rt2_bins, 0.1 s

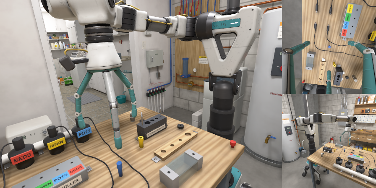R 670 -44 170, 0 0 -100, -42 -91 0, 152, tips 0 -82 200, 71 41 200, -71 41 200. Base. Camera 858 274 365, -65 -70 -30, -71 70 -7

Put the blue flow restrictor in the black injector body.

0 127 127 121 128 128 128 62 128 131 128 126 127 128 129 127 128 128 128 128
